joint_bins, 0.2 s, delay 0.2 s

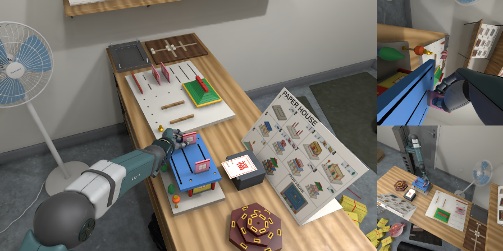R joints 59 54 74 -12 -63, 453 -693 151, -15 -79 -59, 97 -23 6, 2, tips 15 38 124, 24 55 126, 7 55 126. Torso joints 611. Base. Camera -86 -292 928, 55 -42 -72, -60 -80 1

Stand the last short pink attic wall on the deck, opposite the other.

128 128 128 128 128 38 128 125 128 128 132 128 128 132 128 128 128 128 128
